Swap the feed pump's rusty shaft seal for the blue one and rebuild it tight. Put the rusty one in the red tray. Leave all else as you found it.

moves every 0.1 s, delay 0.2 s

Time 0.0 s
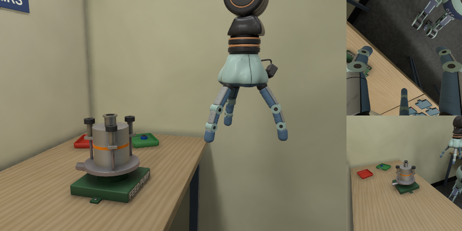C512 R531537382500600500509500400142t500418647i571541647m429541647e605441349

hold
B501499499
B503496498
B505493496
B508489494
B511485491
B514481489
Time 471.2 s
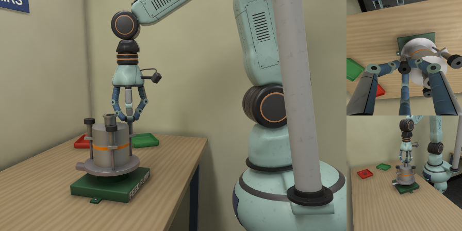C512 R465543440500600500416500446023t500481646i518507646m485513646e544442443

R500499499500552500500i470496484m517476485
R499498500500552501500i472501486m515473485
R499498500500551501500i471505487m512469485
R499498499500547500500t501519490i470507487m510467485
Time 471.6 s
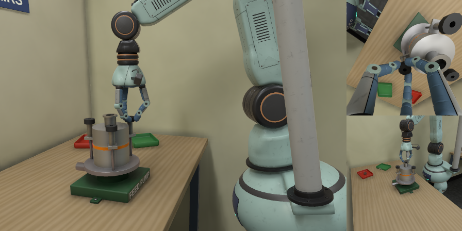C512 R466543440501600500402500518021t500483646i518499644m491518644e544442443

R499498500500536500500t501519490i470509487m508465485
R499498500500522501500
R499498501500511501500t501520489i470513488
Rt501520489i473514489m508463484
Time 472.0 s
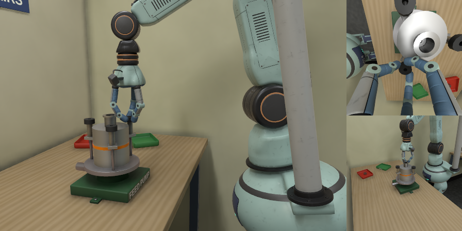C512 R466543440501600500433501574021t500483646i518497644m493519644e544442443

Rt501519489
Rt502519489
Rt501515492i479510492m512473487
Rt500505498i493502498m504493497
Rt500499500i501501500m499500500
Rt500497500i502502500m496501500
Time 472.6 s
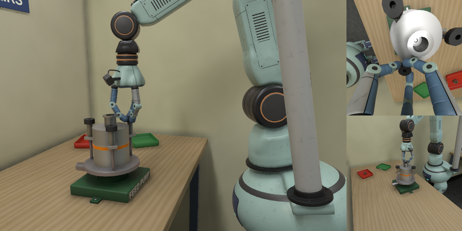C512 R465544439500600500440500580019t500484645i515496643m493520644e544442443

Rt500496500i503504500m494501501
hold
Rt500498500m498501500
Ri500504500
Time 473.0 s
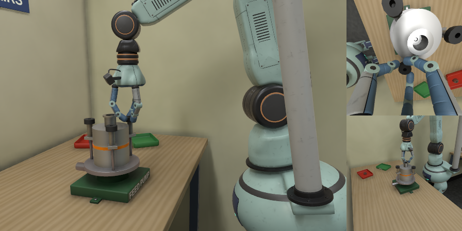C512 R466543440500600500441500580026t500480646i519495643m490522644e544442443

hold
hold
Ri498503500
hold
hold
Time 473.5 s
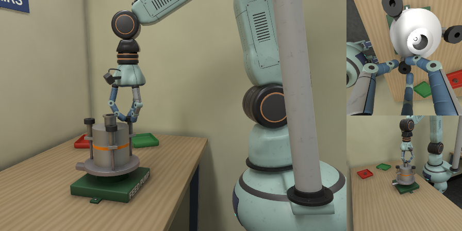C512 R466543440500600500440500580030t500478646i521499643m488523644e544442443

R500494500
R500488500t500497500i501507501m496498501
R500480500500497500500i503509502m492495502
R500476499500492500500t500497501i503509503m492494502
R499481495500481500500t500498501i502507502m493494502
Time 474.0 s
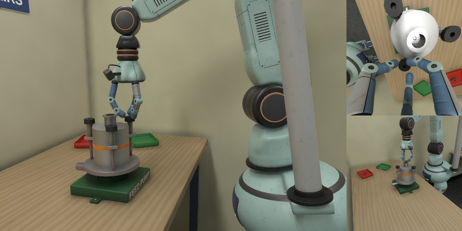C512 R466539440500600500440500580031t500476646i521504644m486521645e546442443

R497490490500470500500m496496501
R495497483500460499500t500499500m497498500
R493499476500452499500i500501500
R492500472500449500500i500501500m499499500
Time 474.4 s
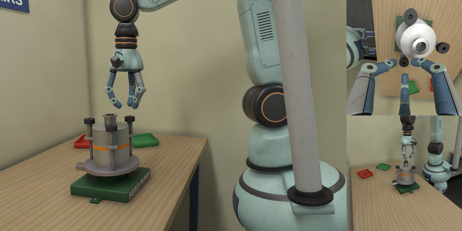C512 R465532437500600500416500554036t500474647i523512646m478514647e548441443

R492500471500448500500
R492500471499448500500
R492500472499450500500
R493501475499457500500
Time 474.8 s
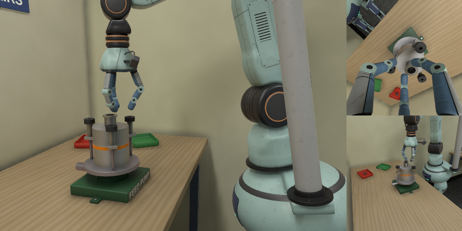C512 R462532424500600501402500480037t500473647i523513646m477513647e543442442

R494502478499466500500
R496507485500479500500
R498513492500490500500
R499520498
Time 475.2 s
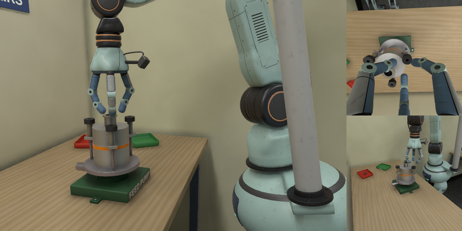C512 R459533414500600500430500428037t500473647i523513646m477513647e538444440

R500523500500499500500
R500517500
R500509500t500505500i496498500m505498500
hold
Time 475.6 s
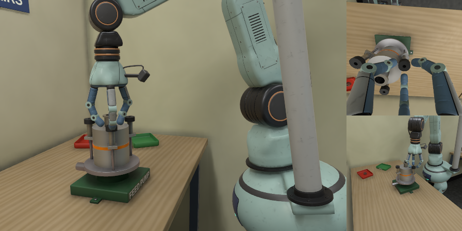C512 R458541413500600501434501425037t500473647i523513646m477513647e535445439

Rt500505500i496498500m505497500
Rt500505500i496498500m505497500
Rt500501500i496498500m504497500
Ri498499500m501499500
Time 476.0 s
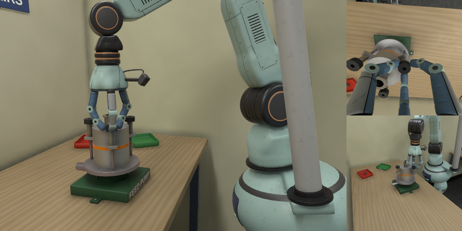C512 R458543413500600500434500425027t500478647i519511646m482511647e534445439

Rt500509496i490495495m510494494
Rt500518492i481489489m520488488
Rt500523488i474485483m526485482
hold
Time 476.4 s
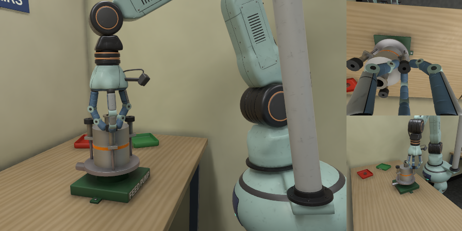C512 R458543413500600500434500425024t500480647i518510646m484510647e534445439

Rt500521489
Ri475487484
Rm525484483
Rt500515493i481491490m518488489
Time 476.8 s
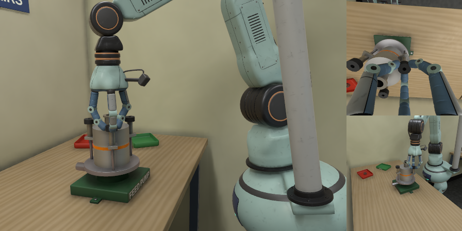C512 R458543413500600500434500425022t500481646i517509646m484510646e534445439

R500499500499501500500t500514493i482492490
R500499500500507500500
R500500500500516500500m518488489
R500500500500530500500
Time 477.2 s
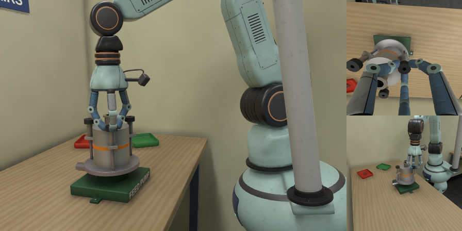C512 R458543413500600500432500426022t500481646i517509646m484510646e534445439

R500499500500542500500
R500499499500549500500t500515493i479493489m517485489
R500499499500552501500t500517492i474496487m517481487
R500499499501553501500t500519490i470498485m517477485
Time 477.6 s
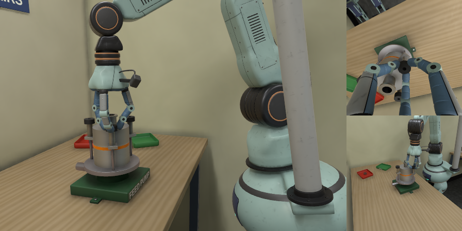C512 R458543413500600500405500467022t500481646i520504646m488514646e534445439

R499499498500552500500t500520490i467499484m514472485
R499499500500551500500i470504486m512468484
R500498502500548500500t501520490i473508488m510465484
R500498502500535501500t501519490i474512489m506462484
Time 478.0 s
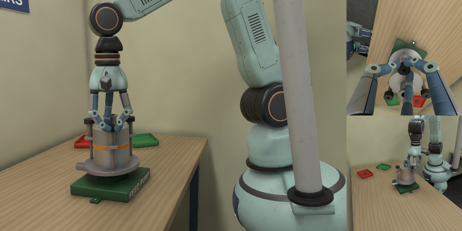C512 R458543412500600500410500543020t500482645i515497643m494520644e534445438

R501497504500520500500t501520489i477516491
R502497505500509500500t501519489i479517493
Rt500519490i480501489m509474488
hold
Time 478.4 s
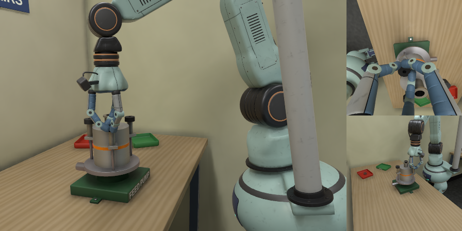C512 R458544411501600499437501577016t500485645i511494641m501521641e533445438

hold
R501496504
Rt500519490i482500490m509478490
Rt500512494i489503495m504481494
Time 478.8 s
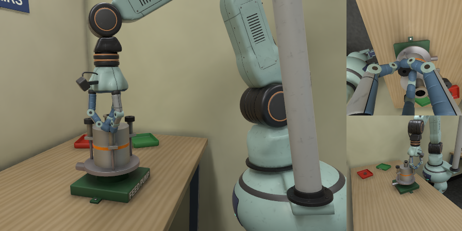C512 R458544411501600499437501578018t500484645i511492641m503520640e533445438

Rt500500499i501510502m491489502
Rt500492501i510515505m481495505
Rt500492501i511517506m478496506
Rt500494501i510517505m477495505
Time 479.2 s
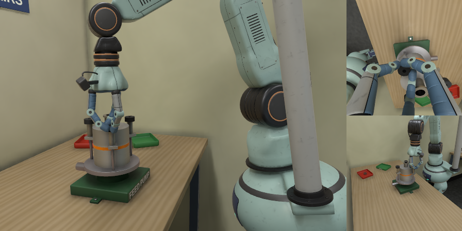C512 R458543412501600499438501578021t500482646i514493641m501521641e533445438

Rt500498500i503513502m484497502
Ri499506500m493495501
R500500500500497500500t500498500i500503500m498498500
R500496500500485500500m501499500
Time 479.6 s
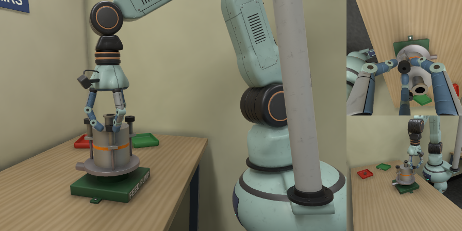C512 R458543413500600500437500578037t500475646i523513647m477515647e534445439

R500493500500471500500i501500500
R500495500500460500500
R500499500500454500500
R500501500500453500500
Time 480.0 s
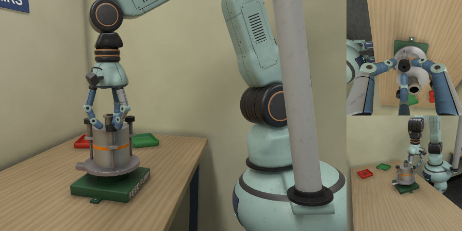C512 R458541413500600500417500555038t500473647i523514647m476513647e535445439

R498502500499454500500
R499505500499460499500m499505501
R500506501500471500500t500505500i495497500m504499500
R500505500500483500500
